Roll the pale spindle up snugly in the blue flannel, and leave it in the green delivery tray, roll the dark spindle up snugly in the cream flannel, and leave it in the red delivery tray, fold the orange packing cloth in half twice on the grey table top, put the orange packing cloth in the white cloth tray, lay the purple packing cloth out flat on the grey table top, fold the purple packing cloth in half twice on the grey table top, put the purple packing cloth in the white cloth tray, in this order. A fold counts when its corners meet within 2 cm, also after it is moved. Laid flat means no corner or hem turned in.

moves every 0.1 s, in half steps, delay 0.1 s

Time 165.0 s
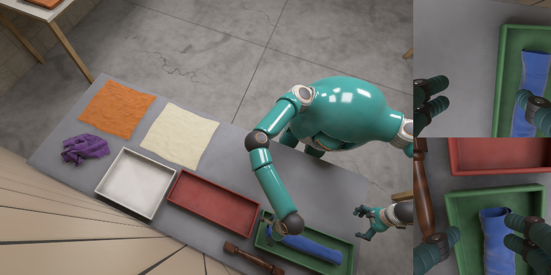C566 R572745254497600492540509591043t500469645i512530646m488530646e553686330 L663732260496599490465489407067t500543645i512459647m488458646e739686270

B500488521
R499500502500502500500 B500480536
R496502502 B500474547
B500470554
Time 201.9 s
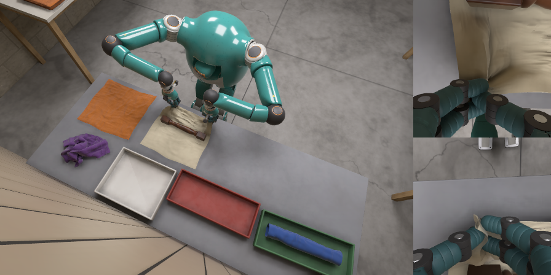C566 R456763423503600507591500459000t500494643i512507645m488505644e392690455 L511763397503600507409500541000t500499641i512498644m488499644e581706373

R489482478510500498500 L490482477509500495500
R491484480508500496500 L492484478508500496500
R491488485505500497500 L494490482507500498500
R495494491504500498500 L496494489504500498500
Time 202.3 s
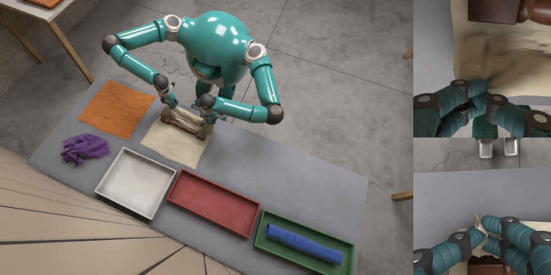C566 R454760419506599513591500459000t500494643i512507645m488505644e392689455 L509759394506599514409500541000t500499641i512498644m488499644e579705373

R497498495 L498498493
Lt500489494
R500500500
Li500511495
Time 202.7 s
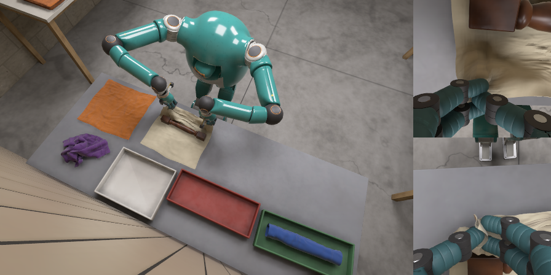C566 R453758417507599515591500459000t500494643i512507645m488505644e392689454 L509758391507598516409500541000t500498641i512498644m488500644e578705373

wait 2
R498498496503500500500 L498498496503500500500m500510495
R496496492505500497500 L496494492504500498500
R494494488508500496500 L494492485508500496500
R491494485511500496500 L491492480511500496500
